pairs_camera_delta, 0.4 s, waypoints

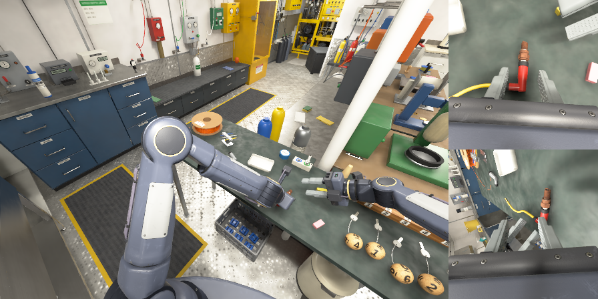R 316 142 655, -68 9 73, 42 86 29, 46. L 231 182 683, 48 27 83, 67 49 -55, 46. Base. Camera 652, 0 -75 -67

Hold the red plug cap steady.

R: position x=+0 y=+0 z=+0 | L: position x=+10 y=+27 z=+34 | base forward=+0 left=+0 turn_left=+0.0
